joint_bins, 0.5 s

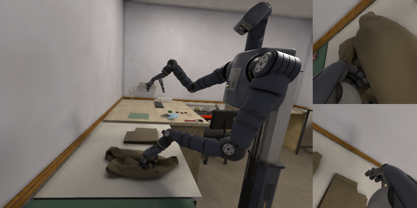R joints 50 48 -32 115 48 -97 40, 546 -262 416, 0 0 -100, 100 0 0, 96, tips 15 -12 123, 21 106 124, 4 106 125, -13 107 122, -28 104 102. L joints 16 6 -42 75 -17 -62 60, 524 61 19, 1 -1 -100, -98 -20 0, 35, tips 15 -22 124, 21 -72 125, 4 -72 125, -12 -70 122, -28 -72 109. Torso joints 877. Base. Camera 430 800 532, 10 -98 -20, -99 -11 6

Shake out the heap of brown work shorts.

128 128 128 128 128 128 128 255 128 128 128 128 128 128 128 128 128 128 128 128 128 128 128 128 128 128 128 128 128 128 0 130 104 119 127 144 124 128 138 126 128 132 128 128 132 128 128 128 128 128
